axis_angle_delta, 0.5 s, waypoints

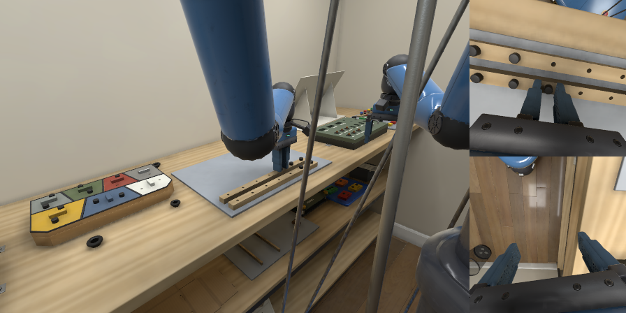R 456 -353 88, 0 0 -100, 74 67 0, 94. L 480 -9 38, 0 0 -100, -50 87 0, 23. Base. Camera -189 230 364, 92 -13 -38, -16 -98 -6

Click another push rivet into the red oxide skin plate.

right position: 0.0 0.0 0.0
left position: 0.0 0.1 0.5; gripper: 0.0
base: 0.0 0.0 0.0
